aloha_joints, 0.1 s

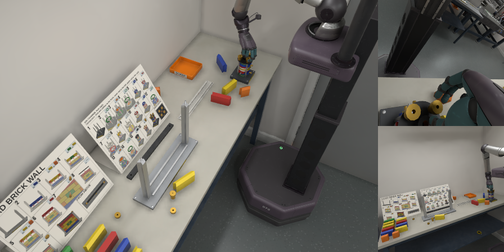R joints 1 72 -21 91 -143 -62 -9, 385 -79 158, 0 0 -100, -82 58 0, 30, tips 15 24 124, 24 69 125, 6 69 125, -10 40 66, -21 39 60. Torso joints 979. Base. Camera -59 1315 1258, 33 -56 -76, -86 -51 0
[0.021, 1.265, -0.360, 1.587, -2.499, -1.086, -0.165, 0.31, 0.015, 0.024, 0.124, 0.024, 0.069, 0.125, 0.006, 0.069, 0.125, -0.010, 0.040, 0.066, -0.021, 0.039, 0.060, 0.979, 0.000, 0.000, 0.000]

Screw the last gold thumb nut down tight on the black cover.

[0.026, 1.277, -0.359, 1.578, -2.497, -1.083, -0.167, 0.19, 0.016, 0.034, 0.122, 0.023, 0.064, 0.124, 0.006, 0.065, 0.124, -0.010, 0.041, 0.064, -0.021, 0.039, 0.058, 0.979, 0.000, 0.000, 0.000]
